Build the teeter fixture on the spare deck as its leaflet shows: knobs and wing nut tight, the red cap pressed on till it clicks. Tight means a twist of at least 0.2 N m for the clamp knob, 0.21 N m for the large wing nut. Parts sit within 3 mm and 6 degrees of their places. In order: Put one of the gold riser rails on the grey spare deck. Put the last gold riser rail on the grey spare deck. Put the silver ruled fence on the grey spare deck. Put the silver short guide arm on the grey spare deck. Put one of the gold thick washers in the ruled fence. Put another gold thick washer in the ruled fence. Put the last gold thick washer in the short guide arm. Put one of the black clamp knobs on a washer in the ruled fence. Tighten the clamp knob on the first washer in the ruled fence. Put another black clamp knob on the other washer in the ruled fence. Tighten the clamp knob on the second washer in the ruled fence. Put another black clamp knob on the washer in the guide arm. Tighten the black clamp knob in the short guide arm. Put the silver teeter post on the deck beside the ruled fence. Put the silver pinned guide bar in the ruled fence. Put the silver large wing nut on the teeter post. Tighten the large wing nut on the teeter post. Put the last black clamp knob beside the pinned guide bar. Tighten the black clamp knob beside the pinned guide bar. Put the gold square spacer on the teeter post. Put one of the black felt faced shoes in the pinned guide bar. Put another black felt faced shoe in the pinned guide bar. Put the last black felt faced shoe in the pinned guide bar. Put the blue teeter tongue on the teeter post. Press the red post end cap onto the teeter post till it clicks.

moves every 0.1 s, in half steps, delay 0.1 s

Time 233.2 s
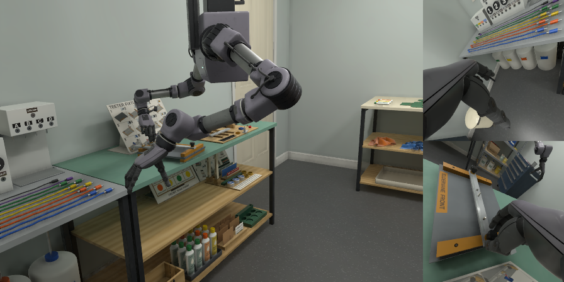C515 R411617708500600500542500409028t515525624i522568625m505568625r489540566l473538559e475550730 L447603501500600500598500518096t515512623i526395624m505394625r484394622l460398603e547529485

Rt500503500i500498500m500497500
R500500500t500504500i500496500m500495500
R502500501502504501500t500504500
R502500501500506500500t500499500i500496500m500496500
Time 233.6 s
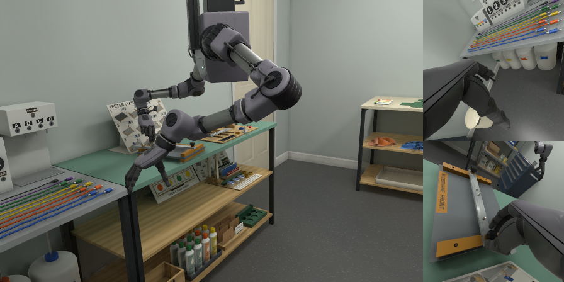C515 R411617708501600500542500409025t515526624i522567625m505566625r489540566l473538559e475550730 L447603501500600500598500518096t515512623i526395624m505394625r484394622l460398603e547529485

R501500498500522500500t500502500i500501500m500499500
R501502498500552500500t501507499i500499500m500498499r500500499l500500499
R502502501500576500500t501512497i500497499m500497498r500500497l500500497
R503500499500592500500t502513497m500496498
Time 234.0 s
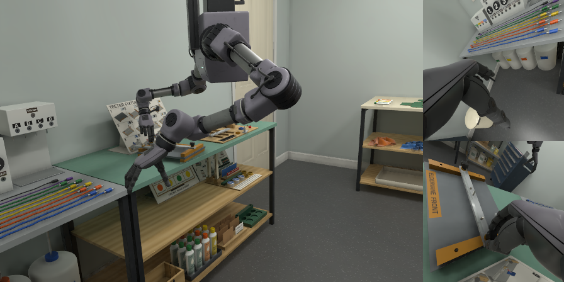C515 R411617708500600501523501403022t514526625i522565625m505563625r489540566l473538559e478545734 L447603501500600500598500518096t515512623i526395624m505394625r484394622l460398603e547529484

R501500498499592502500t501512497i500496499m500494498r500500497
R501500498499576502500m500493497r500500497l500500498
R499500497499562502500t501512497i500495499m500491497l500500498
R499500497499556502500r500500497l500500498
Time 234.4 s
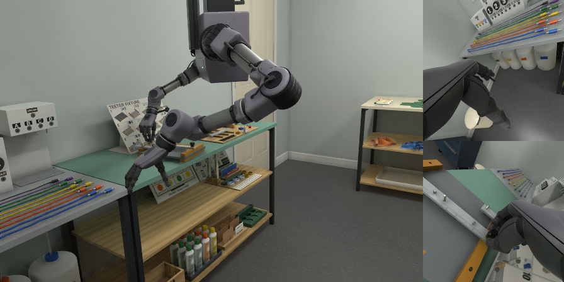C515 R411617708501600501461502408017t515531624i522563625m505564625r489540562l473538556e483524746 L447603501500600500598500518096t515512623i526395624m505394625r484394622l460398603e547529484

R500500500499552502500r500501497l500501498
R501500498499548502500t501511497i500496499l500501498
R499500497499548502500t501512497m500491497r500501497l500501498
R499500497497550501500r500501498l500501498
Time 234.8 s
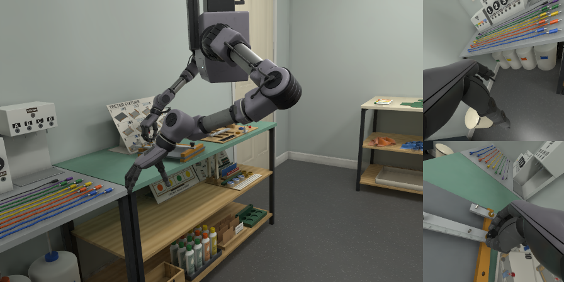C515 R411617708501600501429501429017t515530624i522562625m505563625r488541558l473538553e485517748 L447603501500600500598500518096t515512623i526395624m505394625r484394622l460398603e547529485

R499500497499550502500r500501498
R499500497500562500500r500501499l500501499
R499500497500584500500
R498502499501602503500t502510497i500497499l500501499
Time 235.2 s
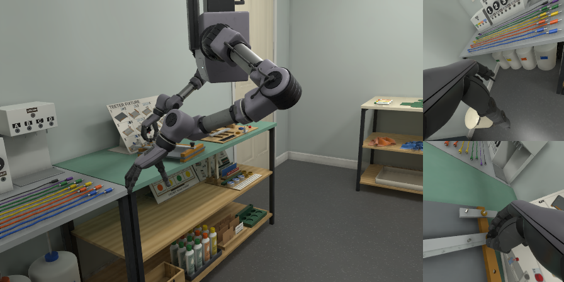C515 R411617707501600499407501462017t514530624i522562625m505563625r488542556l472539551e498528744 L447603501500600500598500518096t515512623i526395624m505394625r484394622l460398603e547529485

R498502499501612503500m500492497
R498500499502612501500t502509497
R498500499501612498500m500491496
R500500500501612498500t501511497i500496499
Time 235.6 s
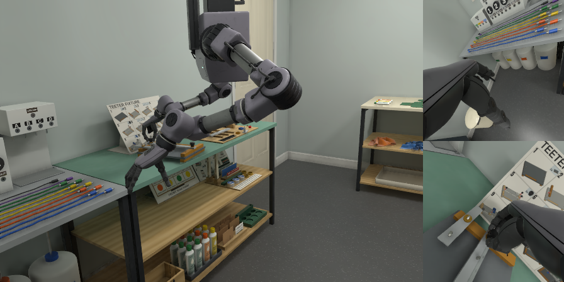C515 R410617708499600499408500539017t515530624i522562625m505563625r488543556l472540551e512557721 L447603501500600500598500518096t515512623i526395624m505394625r484394622l460398603e547529485

R500500500501612498500t501512497m500490496
R501500498501606498500i500495499
R501500498502588496500
R501500498502560496500
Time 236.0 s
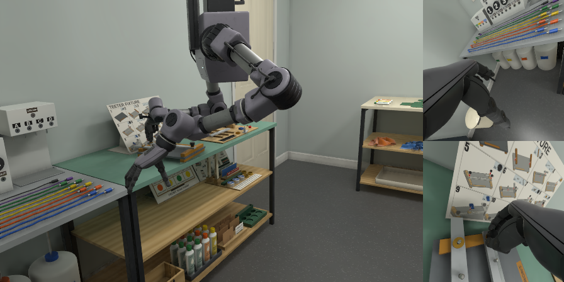C515 R410617708498600499465500594017t515531624i522562625m505563625r488543556l472540551e501576694 L447603501500600500598500518096t515512623i526395624m505394625r484394622l460398603e547529485

R501500498501530498500
Rt500510497i500496498m500492496
hold
R502500496499500497500t500509498
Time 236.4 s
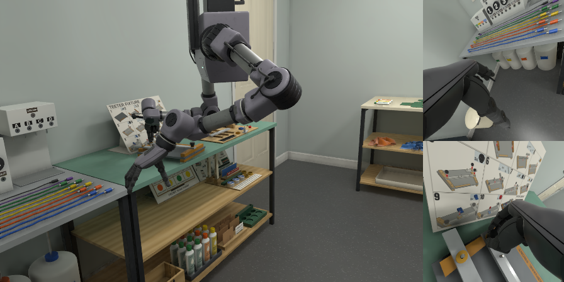C515 R410617708498600500492500600017t515530624i522562625m505563625r488543556l472540551e494579688 L447603501500600500598500518096t515512623i526395624m505394625r484394622l460398603e547529485

Rt500511497m500491497
Ri500495499m500490496
Rt500506498i500497499m500494498
Rt500501500i500499500m500499500
R501500498498496499500t500499500i500501500m500501500
R501500498498494499500t500499500
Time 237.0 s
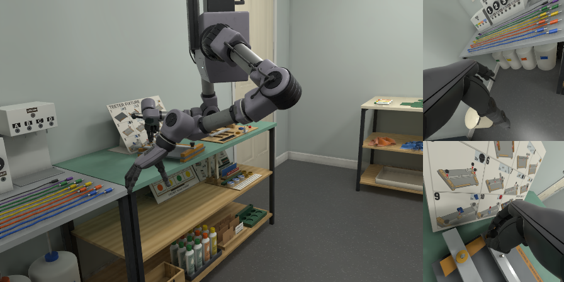C515 R410617708499600500492500600018t515530624i522563625m505564625r488543556l472540551e494579688 L447603501500600500598500518096t515512623i526395624m505394625r484394622l460398603e547529485

R503500499501480498500t500499500i500501500m500501500
R501500498501452498500t500499500i500501500
R503502499500426500500t500497500i500503500m500503500
R503502499500402500500m500502499
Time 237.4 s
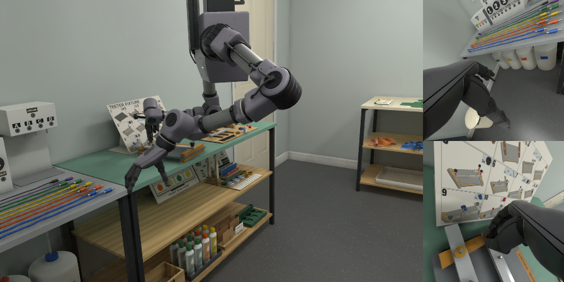C515 R410617708500600500474500597022t515529624i522565625m505566626r488543556l472540551e498578691 L447603501500600500598500518096t515512623i526395624m505394625r484394622l460398603e547529485

R503500499498392499500
R501498498497388501500r500499503l500499502
R503498499497386501500r500498506l501498505
R503500497497390501500r500497507l501497506
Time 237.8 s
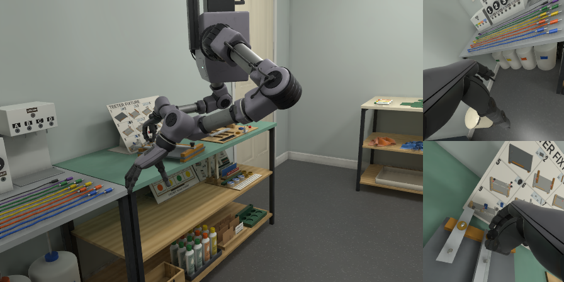C515 R410617708501600500414500551026t515526624i522567625m505568625r488542556l472540551e511563714 L447603501500600500598500518096t515512623i526395624m505394625r484394622l460398603e547529484

R503500497497394501500t500499500i500501500r500499506l500498506
R503498499498400499500r500500504
R499498502498410499500r500500503l500500503
R497500501497426501500
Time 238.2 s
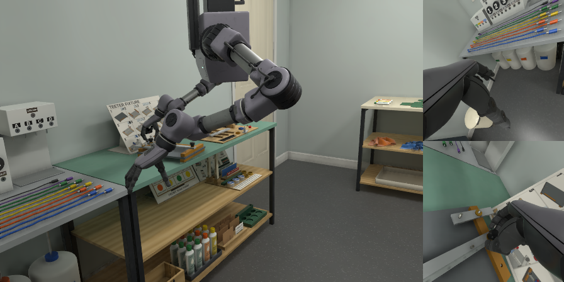C515 R411617707501600501403501474027t515526624i522568625m505568625r489540564l473537558e503534741 L447603501500600500598500518096t515512623i526395624m505394625r484394622l460398603e547529484

R499500502498440499500
R501500503499448497500
R498500504499452497500
R498500504500448500500
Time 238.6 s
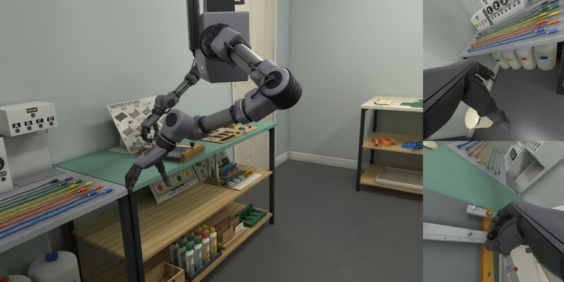C515 R411618708501600500426501433028t515525624i522568625m505568625r489540566l473537559e488519748 L447603501500600500598500518096t515512623i526395624m505394625r484394622l460398603e547529485

R500498500500438500500
R501496498499430497500
R501496498499426497500
R500498500498412499500
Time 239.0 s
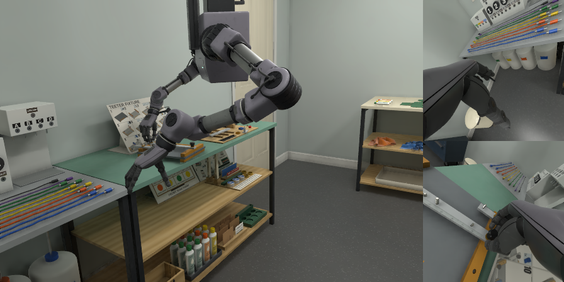C515 R411618708500600501462501408028t515525624i522568625m505568625r489540566l473537560e484524746 L447603501500600500598500518096t515512623i526395624m505394625r484394622l460398603e547529485

R500500500499402497500
R498500499499412497500
R498500499501430498500
R499500502501462498500
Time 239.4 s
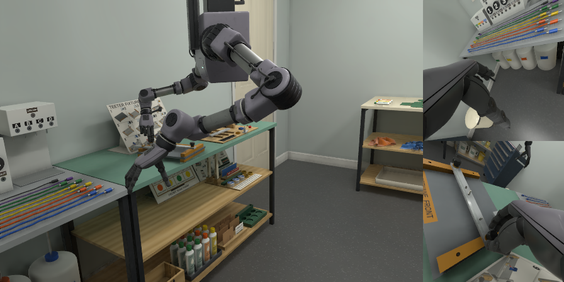C515 R411617708499600500526500403028t515525624i522568625m505568625r489540566l473537560e478545734 L447603501500600500598500518096t515512623i526395624m505394625r484394622l460398603e547529485

R502500501502488496500
hold
hold
Rt500502500i500499500m500499500
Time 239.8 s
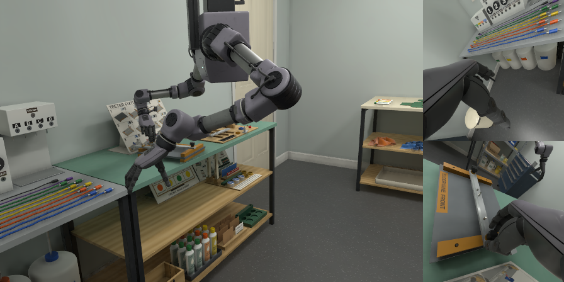C515 R411617708501600500542500409028t515525624i522568625m505568625r489540566l473537560e475551730 L447603501500600500598500518096t515512623i526395624m505394625r484394622l460398603e547529485

R500500500500502500500t500505500i500496500m500496500
R500500500500506500500
R500500500500512500500t500499500i500496500m500496500
R501500498500536500500t500502499i500501500m500501500
